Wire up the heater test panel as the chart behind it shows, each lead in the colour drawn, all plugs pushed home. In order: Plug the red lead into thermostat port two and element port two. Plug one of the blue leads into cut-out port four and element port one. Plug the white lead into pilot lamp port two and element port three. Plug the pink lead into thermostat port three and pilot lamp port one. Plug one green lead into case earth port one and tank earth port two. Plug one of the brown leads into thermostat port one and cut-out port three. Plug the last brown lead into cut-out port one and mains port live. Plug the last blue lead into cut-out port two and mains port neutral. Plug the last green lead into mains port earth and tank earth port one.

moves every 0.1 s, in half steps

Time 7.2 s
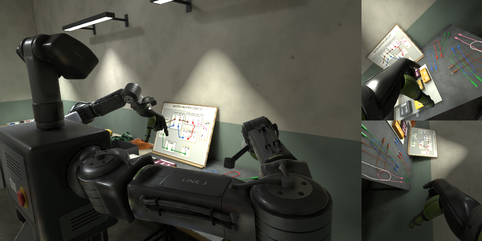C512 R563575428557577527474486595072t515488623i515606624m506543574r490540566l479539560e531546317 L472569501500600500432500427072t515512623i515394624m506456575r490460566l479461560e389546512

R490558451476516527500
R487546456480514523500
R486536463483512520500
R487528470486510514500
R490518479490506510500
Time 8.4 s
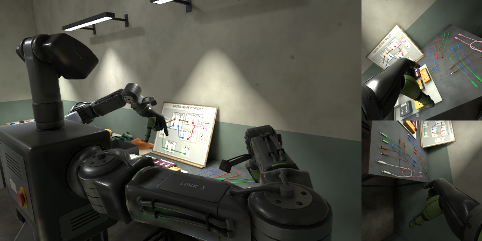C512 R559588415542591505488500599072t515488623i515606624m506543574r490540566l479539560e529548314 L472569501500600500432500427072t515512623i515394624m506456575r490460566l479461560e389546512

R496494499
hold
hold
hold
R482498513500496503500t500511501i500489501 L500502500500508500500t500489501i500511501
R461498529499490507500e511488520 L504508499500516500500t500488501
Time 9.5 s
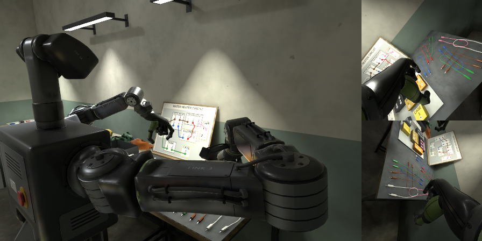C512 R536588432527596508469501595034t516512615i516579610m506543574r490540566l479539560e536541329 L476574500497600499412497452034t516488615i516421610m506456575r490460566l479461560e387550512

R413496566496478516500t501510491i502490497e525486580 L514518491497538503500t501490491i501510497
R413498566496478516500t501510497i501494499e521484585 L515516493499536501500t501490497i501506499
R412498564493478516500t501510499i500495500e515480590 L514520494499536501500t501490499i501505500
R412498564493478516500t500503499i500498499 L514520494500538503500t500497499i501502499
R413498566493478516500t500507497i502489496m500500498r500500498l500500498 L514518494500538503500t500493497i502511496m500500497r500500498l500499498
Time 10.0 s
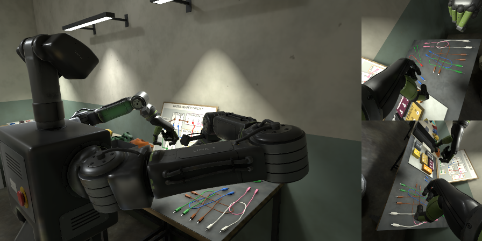C512 R511588450511599506449500586016t517525607i517568607m506543574r490540566l479539560e541537353 L481580499494600500401494486015t517475607i518432607m506456575r490460566l479461560e390554512

R417498562492478514500t500499500i500498500m500500501r500500499l500499500 L515516493500538503500t500501500i500502500m500500499r500500499l500499500
R423498556492480511500t500501501m500500501l500500501e492498593 L515516493500538503500t500499501m500500501
R440498542494486509500t500502500i500498500m500500501l500500501e491498569 L515518493500536503500t500498500i500502500m500500501l500501500
R459498527497490506500t501513495i502487494m500500497r500500498l500501498e493504544 L514518491500536503500t501487495i502512494m500500497r500500498l500500498
R480498511t500501500i500501501m500501500r500500501l501500500e496504524 L515518490501538504500t500499500i499499501m500500501r500500501l500501500
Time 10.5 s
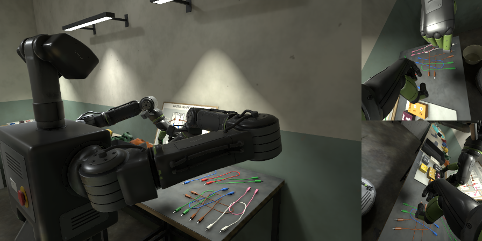C512 R493588462501600500437501577010t517529606i518563606m506543574r490540565l479539559e539537375 L485585498491600502402491518009t517471606i518437606m506457574r490460565l479461559e396557511

Rm500500501r500500501l500500501e499502507 L517518491503538503500m500500501l500500501
R500498497501500501500 L517518491501538501500
Rt500497501 L517518491501536501500t500503501
L515518493503536503500i500499500
L515518493503538503500
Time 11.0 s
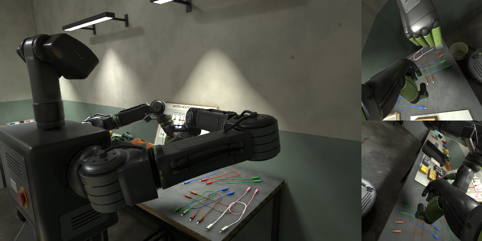C512 R492588463500600500436500576011t517528606i518566608m506543574r490540566l478539560e539537376 L490592496490599507417487555011t517472606i517434608m506457574r490460566l479461560e405560508

L514516491503536503500
L513516493503532503500
L510512493501526501500
L507506496501518501500
R499498499 L501502499
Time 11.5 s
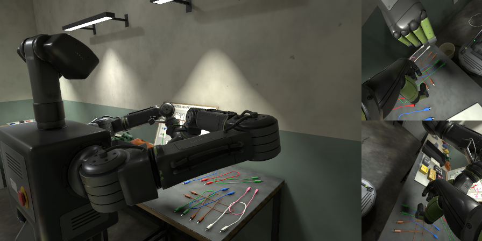C512 R492589463500600500436500576012t517528606i518566608m506543574r490540566l478539560e539537376 L494596495490599511436485575011t517472606i517434608m506457574r490460566l479461560e414561505

hold
hold
hold
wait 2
L497496497
R500500497
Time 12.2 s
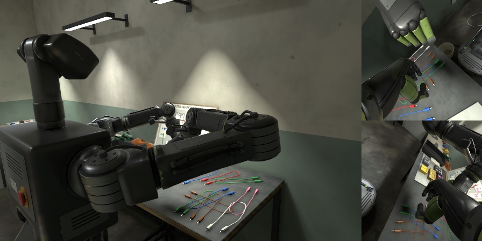C512 R492589463500600500436500576012t517528606i518566608m506543574r490540566l478539560e539537376 L494596495490599512436484575011t517472606i517434608m506457574r490460566l479461560e414561505

hold
L499496499
hold
hold
B503502498
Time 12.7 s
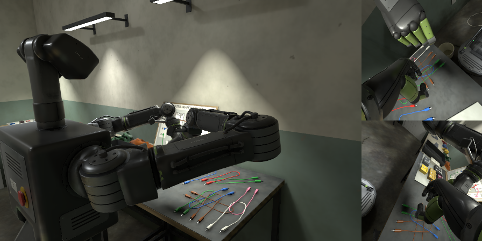C512 R492589463500600500436500576012t517528606i518566608m506543574r490540566l478539560e539537376 L494596495490599512436484575011t517472606i517434608m506457574r490460566l479461560e414561505

B510507492
B521515484
B531522475
B540528469
B546532464
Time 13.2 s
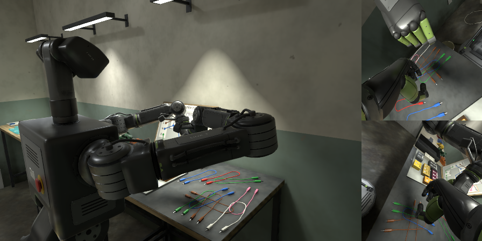C512 R499589472500600500441500581012t517528606i518566608m506543574r490540566l478539560e540537383 L503595504491599513441484580011t517472606i517434608m506457574r490460566l479461560e425561521

B550534462
B550535461
B548533463
B543529467
L496496496501500499500 B536525472
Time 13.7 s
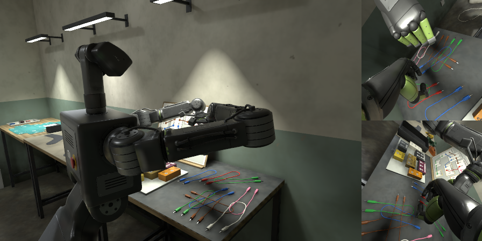C512 R518589494500600500454500589012t517528606i518566608m506543574r490540566l478539560e544537396 L527596525493599513454485588011t517472606i517434608m506457574r490460566l479461560e449561550

L497496494 B527519478
R496496493 B516511487
B506504495
hold
hold
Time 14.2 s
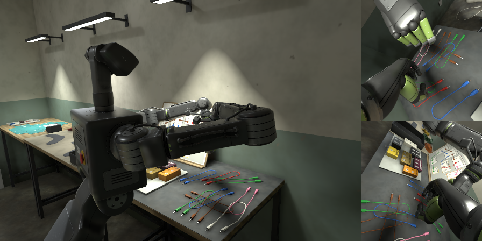C512 R522588496500600500457500590012t517528606i518566608m506543574r490540566l478539560e546537400 L532595527494599514457484589011t517472606i517434608m506457574r490460566l479461560e458561558

hold
hold
hold
hold
hold
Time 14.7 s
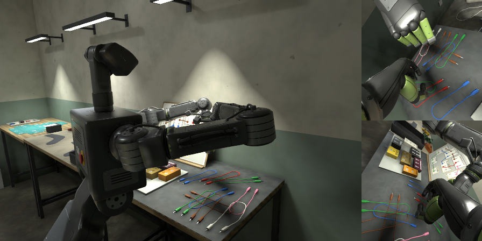C512 R523589497500600500457500590012t517528606i518566608m506543574r490540566l478539560e546537400 L533596528493599514457484589011t517472606i517434608m506457574r490460566l479461560e458561558

hold
hold
R499522499 L499520499
R499548501 L500544500
R499574501 L500574500
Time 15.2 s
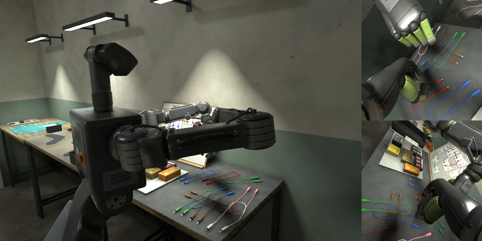C512 R523596497500600500457500590012t517528606i518566608m506543574r490540566l478539560e546540401 L533602527493599514457484589011t517472606i517434608m506457574r490460566l479461560e457563558

R497586500e504538507 L499592499
R497574497 L497600497
R497548497 L499592499
R497522500500502500500 L497570500
R497504500 L497544500
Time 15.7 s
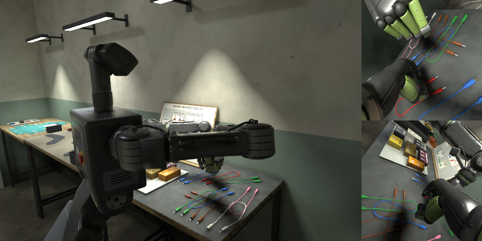C512 R523611497500600500458500591012t517528606i518566608m506543574r490540566l478539560e547547402 L533626527493599514457484589011t517472606i517434608m506457574r490460566l479461560e456576555

L497520500
L499504499500502500500
hold
L499496499
hold
hold
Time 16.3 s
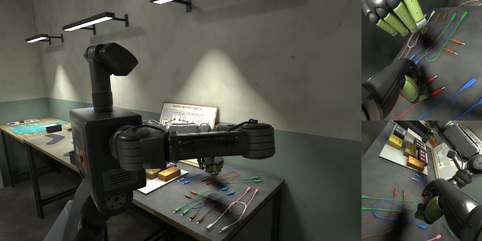C512 R523611497500600500458500591012t517528606i518566608m506543574r490540566l478539560e547547402 L533628527493599514458484589011t517472606i517434608m506457574r490460566l479461560e456577555

L497518500499502499500
L499538501499504499500e503512491
L500546500500504500500e506514489
L500544500501504499500e506516489
L499536499
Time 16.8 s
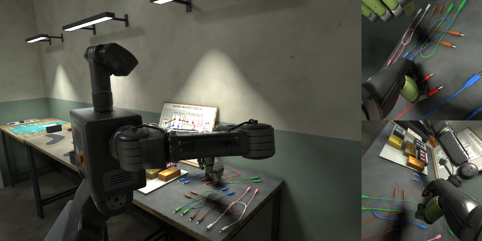C512 R523611497500600500458500591012t517528606i518566608m506543574r490540566l478539560e547547402 L533639528494599514461485591011t517472606i517434608m506457574r490460566l479461560e456580553

L497524500
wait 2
L496504501
hold
L497504500
L497500497497500500500i499499502
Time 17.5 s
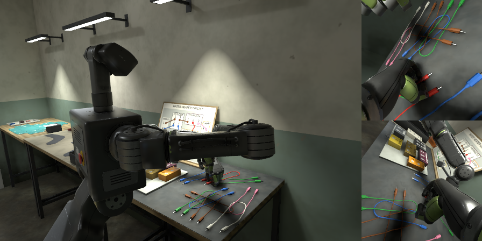C512 R522610497500600500458500591012t517528606i518566608m506543574r490540566l478539560e547547402 L533641527495599514461485591011t517472606i518435606m506457574r490460566l479461560e456581552

L499498493494500500500i499498502
L501498490491500497500i499498502
L501498490490500496500i499498502
L500500492490500496500
L501500493493500496500i500498501
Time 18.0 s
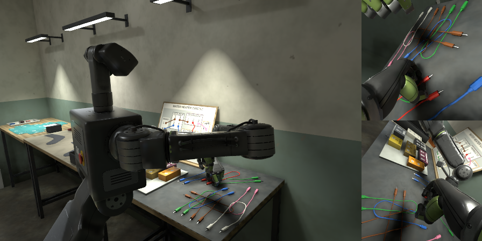C512 R522611497500600500458500591012t517528606i518566608m506543574r490540566l478539560e547547402 L534641525498600506461494592011t517472606i517434609m506457574r490460566l479461560e455583552

L500500494494500497500
Li500498500
hold
Lt500495500i500505500
hold
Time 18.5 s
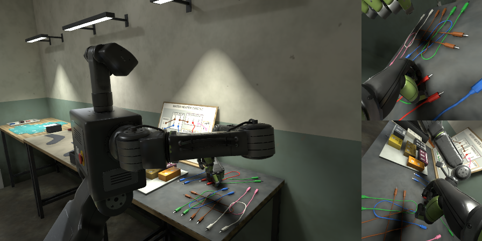C512 R523611497500600500458500591012t517528606i518566608m506543574r490540566l478539560e547547402 L534641525499600503461496592011t517471606i517434608m506457574r490460566l479461560e455584551

Li500505500
Li501506499
hold
Lt500499500i501505500
Lt500498500i500505500
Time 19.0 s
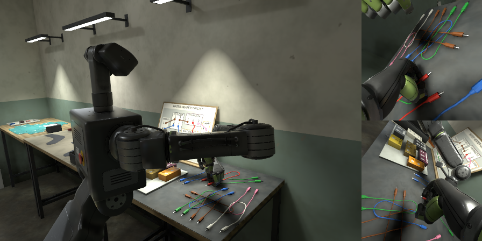C512 R523611497500600500458500591012t517528606i518566608m506543574r490540566l478539560e547547402 L534641525499600504461496592003t517467606i518442608m506457574r490460566l479461560e455584551

Lt500501500i500501500
Lt500498498i500502498m500500499r500500498l500500499
Lt501496497i501504497m500500497r500500497l501500497
Lt501495497
L499500499499500499500t501494498i501506497m500500497r500500497l501499497
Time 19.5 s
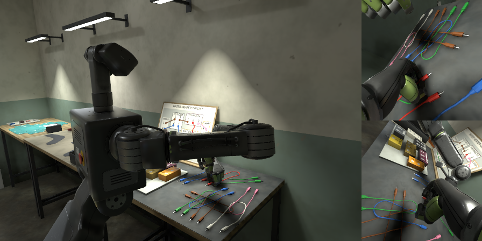C512 R523611497500600500458500591012t517528606i518566608m506543574r490540566l478539560e547547402 L534641525499600504461496592001t518466605i519443607m506457572r490460564l479461557e455584551

L499502496496500499500m500500497r500500497l501500497
L500502494494500497500m500500497
L500504494m500500497r500500497l500500498
L499504496497500500500m500500497l500500498
hold
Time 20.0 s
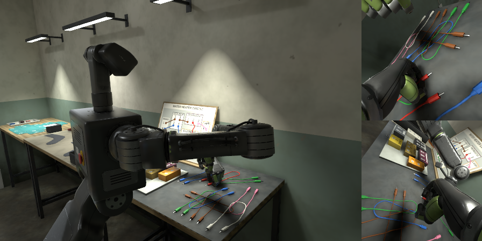C512 R522610497500600500458500591012t517528606i518566608m506543574r490540566l478539560e547547402 L535641524500600500460500592000t518465605i519444607m506456567r491460560l479461554e455585551

Lm500500497r499499497l500499498
hold
L499500496t500494498i501507497m500499498
L499484496t501492497i502508496r500499499l500499499
L500462500501500499500m500499499r500498499
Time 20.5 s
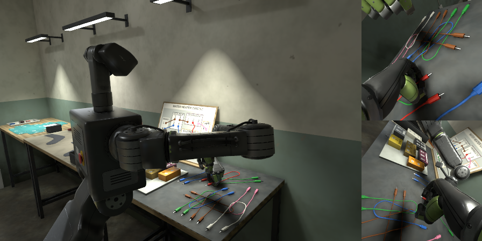C512 R522611497500600500458500591012t517528606i518566608m506543574r490540566l478539560e547547402 L535640524500600500461500592000t517465606i519444607m506456564r490459557l479459552e455585551

L504438518503500494500t501491496i502509495l500499499
R499500501 L509426537503500491500
R502506518 L513422555503500489500
R507516541500498500500 L519422569506500486500
R513528566 L521424576507500484500e503454517
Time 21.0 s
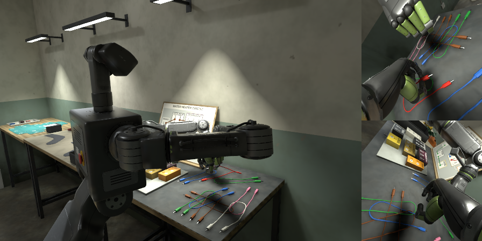C512 R523613501500600500457500590012t517528606i518566608m506543574r490540566l478539560e547549406 L538621535509600503460500592000t517465606i520444608m506455563r490457556l478458551e454576556

R518538588 L519426575507500484500e503454514
R521540596500498500500 L519428572507500484500e506458508
R521542596 L518432565507500484500
R519540592501498499500 L512448548506500489500
R518536585 L509464531504500493500
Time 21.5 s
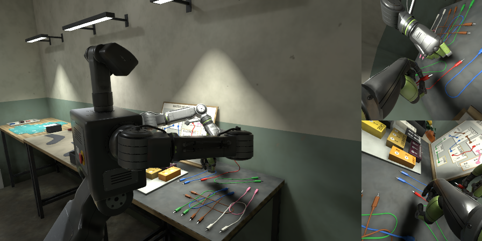C512 R528624527499600499456500590012t517528606i518566608m506543574r490540566l478539560e541560432 L544604554523597509461501592000t517465606i520444608m506455563r490457556l478458551e455566559

R513528564 L504482513
R509518540
R504506518
L499496496
hold
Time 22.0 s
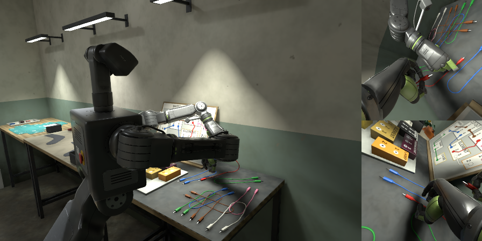C512 R530629538500600500456500590012t517528606i518566608m506543574r490540566l478539560e534565443 L545602556524597510461500592000t517465606i520444608m506455563r490457556l478458551e455564559

Lt502492497i500510495
R500498497
hold
hold
hold
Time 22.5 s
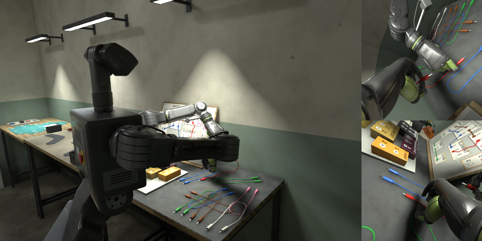C512 R530629538500600500456500590012t517528606i518566608m506543574r490540566l478539560e534565443 L545601557524597510461500592000t517465606i519445608m506455563r490457556l478458551e455564559

L499498496
R500496497 L497498494
hold
R499496496
hold
hold
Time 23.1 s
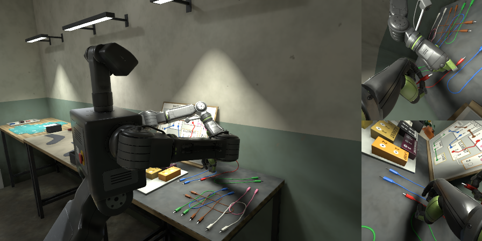C512 R530629538500600500456500590012t517528606i518566608m506543574r490540566l478539560e535565443 L544602556524597510461500592000t517465606i519445608m506455563r490457556l478458551e455565559

R493510499500496500500
R483524500500492500500e489510514
R476534502500488500500e483520517
R477538503501488499500e480528517 L500496497
R482536502501492499500
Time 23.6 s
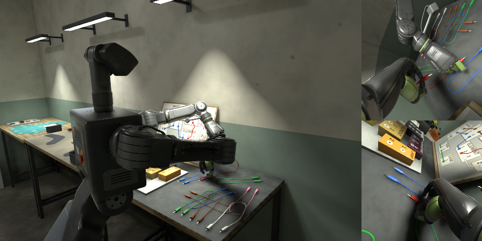C512 R526636539500600500449500586012t517528606i518566608m506543574r490540566l478539560e532569446 L544602556524597510461500592000t517465606i519445608m506455563r490457556l478458551e455564559

R490530499
R497522497
R500518497
hold
R500506494
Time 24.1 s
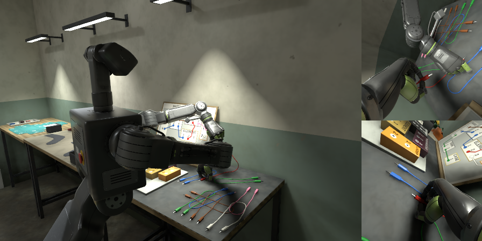C512 R525641539500600501448499585011t517528606i518565606m506543574r490540566l478539560e530573447 L544601556524597510461500592000t517465606i519445608m506455563r490457556l478458551e455564559

hold
Ri499502502
hold
R500504494
R501498496i499502503
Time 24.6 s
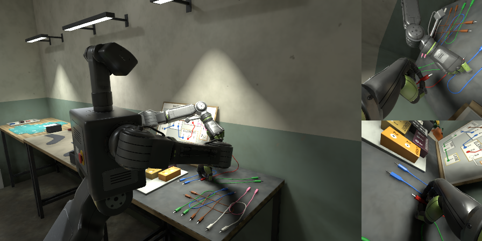C512 R525641539500600501448499585011t517528606i518565607m506543574r490540566l478539560e530573447 L545601556524597510461500592000t517465606i519445608m506455563r490457556l478458551e455564559

R501496496t500505500i500497502
Ri500496501 Lt502491496i502510493
Ri500495500
Rt500502500i501494500
hold
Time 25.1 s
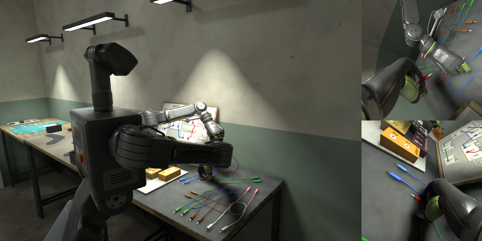C512 R525641539500600501448500585004t517533606i518561608m506543574r490540566l478539560e530572447 L545602556524597510461500592000t518465606i519445608m506455563r490457556l478458551e455564559

Rt500499500i501495500
Rt500496500i500495500
Ri500495500
Ri500495500
Ri501495499
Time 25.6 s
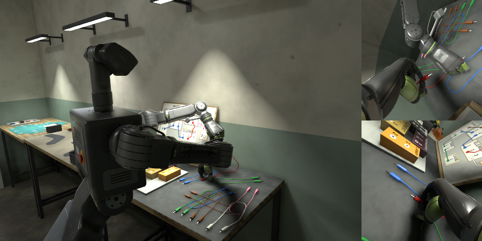C512 R525641539500600501448500585004t517530606i519555608m506543574r490540566l478539560e530572447 L545601556524597510461500592000t518465606i519445608m506455563r490457556l478458551e455564559

Ri501495499
Ri501495499
Rt500503499i500499499l501500499
Rt501506498i501497498m500500498r500500498l501500498
Rt501508497i501494496m500500497r500500497l501500497
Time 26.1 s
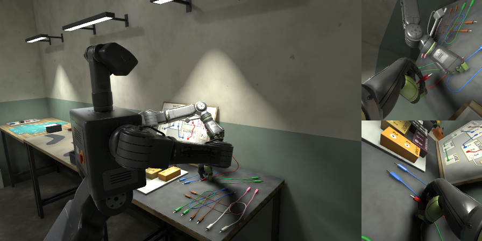C512 R526641539500600500448500585002t518532606i520554608m506543573r490540565l479539559e530572447 L545601556524597510461500592000t518465606i519445608m506455563r490457556l478458551e455564559

Rm500500497r500500497
R497502497t500506497m500500497r500500497l501500497
R497506497m500500497r500500497
Ri501491496m500500497r500500497l500500498
Rm500500497r500500497l500500498
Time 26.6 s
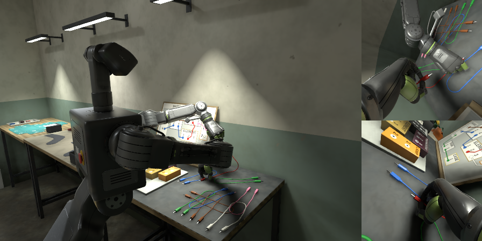C512 R525641539500600501448500585001t518533607i519554608m506543568r490540560l479539555e530572447 L545601556524597510461500592000t518465606i519445608m506455563r490457556l478458551e455564559

R500508497
Rt500506496m500500497r500501497l500501498
hold
Rm500500497l500501498
hold
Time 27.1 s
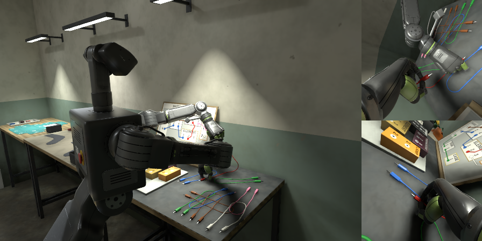C512 R525641539500600501448500585001t518533607i519554608m506543565r490541557l479541552e530573447 L544601556524597510461500592000t518465606i519445608m506455563r490457556l478458551e456564559

Rm500501498r500501499l500501499
hold
Lt501492497i502510493
Rm500501500r499501499
R499502496t500508496i502490495 L499494499501500499500
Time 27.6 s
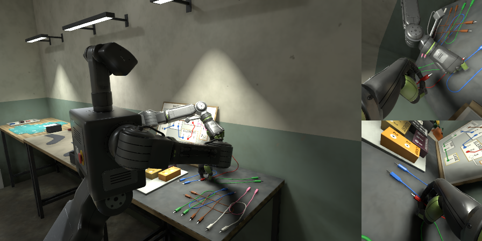C512 R525641539500600501448500585001t518533607i519554608m506544563r490542556l478541551e530573447 L544601556524597510461500592000t518465606i519445608m506455563r490457556l478458551e456564559

R497486497t500509495i502489494 L497482503501498493500
R499464499500498497500r500501500 L494462509503498486500
R501434501506494491500t500510495i502488493 L492438514505498477500
R501414504513490487500e522450486 L490418521508498472500
R501404507517486483500e521446484 L489412523510498467500
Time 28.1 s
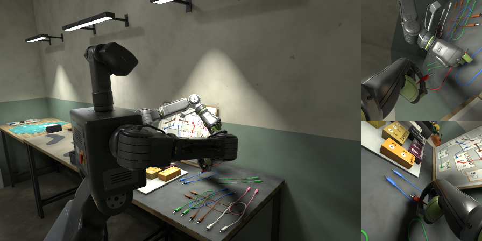C512 R526626540507599507443499582001t518533607i519554610m506545563r490543556l478542551e534565444 L544586561541590516459503591000t518465606i519445608m506455563r490457556l478458551e448563564

R504402507520484480500e520446483 L490412524510496467500
R504402510520484480500 L490420530510496467500
R506400511521484479500 L489428537510496467500e463494517
R504400510522484480500 L488442547510496467500e459498516
R504402510524484481500 L485456555510496467500
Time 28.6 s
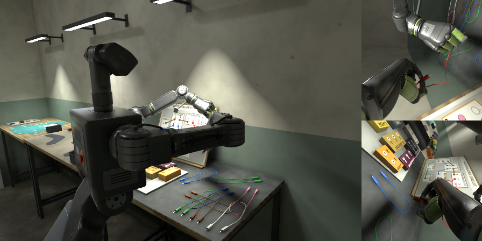C512 R528599545523593529430495572001t518533607i519554610m506545563r490543556l478542551e538551439 L541567573566571526457507590000t518465606i519445608m506455563r490457556l478458551e436561570

R507404510524484481500 L482470564510494467500
R507408513524484481500 L481480571510494467500
R511416520525484483500 L481492574510494470500
R517428528525484486500e494492511 L482498569510494473500
R523444539525484486500e489504523 L488498552507496479500
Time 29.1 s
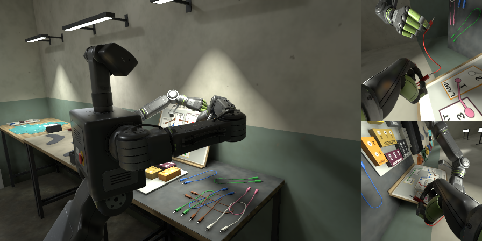C512 R532576552531579554419492558001t518533607i519554610m506545563r490543556l478542551e539546438 L537563593581547535455511588000t518466606i519445608m506455563r490457556l478458551e426568571

R527458549525486486500 L490498533504498487500
R532476559527486487500 L496496513
R533490558525488488500
R526494545518492493500
R516496530511494494500
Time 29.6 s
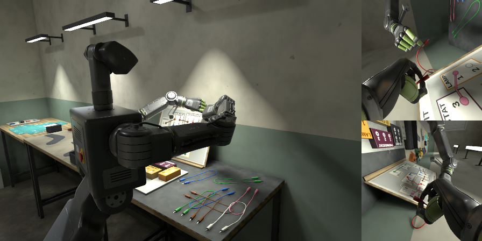C512 R539571567530564571413489548001t518533607i519554610m506545563r490543556l478542551e531552450 L536563596582544536455512588000t518466606i519445608m506455563r490457556l478458551e425568571

R506496511507496496500
L499496496
hold
R499498496
hold
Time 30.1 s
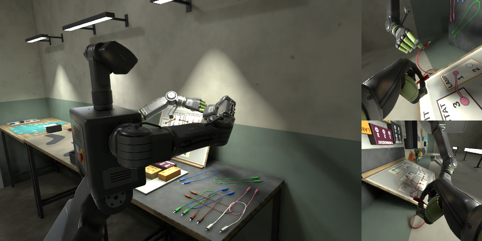C512 R540571569530561573412489546001t518533607i519554610m506545563r490543556l478542551e530553452 L536563596582544536455512588000t518466606i519445608m506455563r490457556l478458551e425568571

B496501505
B485504518
B471508536
B458511551
B451512559
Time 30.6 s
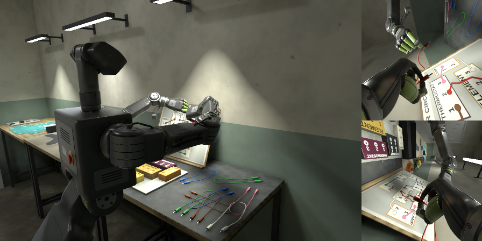C512 R511571577521561576407488535001t518533607i519554610m506545563r490543556l478542551e518553458 L503563603577544546444512582000t518466606i519445608m506455563r490457556l478458551e400568567

B450512559
R504498493500502500500 B457511551
B469508537
B484503520
R514506503
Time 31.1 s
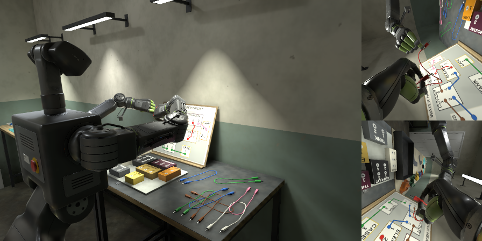C512 R473570580511561578403489522001t518533607i519554610m506545563r490543556l478542551e494553465 L461562605570543557433512574000t518466606i519445608m506455563r490457556l478458551e363568553

hold
hold
hold
hold
hold
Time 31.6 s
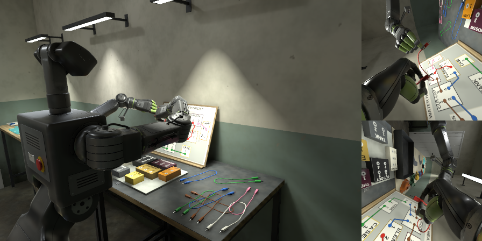C512 R474571581511561578403489522001t518533607i519554610m506545563r490543556l478542551e495553465 L463562606570544557433512573000t518466606i519445608m506455563r490457556l478458551e362568553

hold
hold
hold
hold
hold
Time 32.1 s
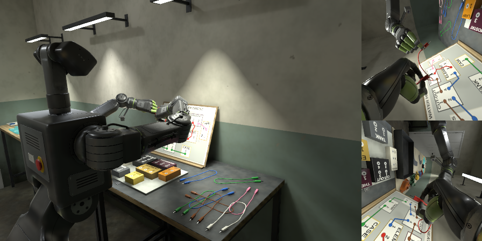C512 R475571581511562578403489522001t518533607i519554610m506545563r490543556l478542551e495553465 L464563606570544556433512574000t518466606i519445608m506455563r490457556l478458551e363568553

hold
hold
hold
hold
hold
hold
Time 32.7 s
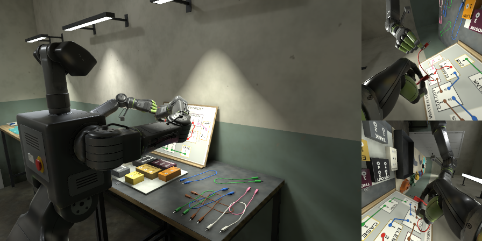C512 R475571581511561578403489522001t518533607i519554610m506545563r490543556l478542551e495553465 L463563606570544556433512574000t518466606i519445608m506455563r490457556l478458551e363568553

R497514492 L497516494
R496534490e506514494 L494540492
R494560489e507526493 L494568489
R491578486e507542490 L493588487
R490590482 L491600486
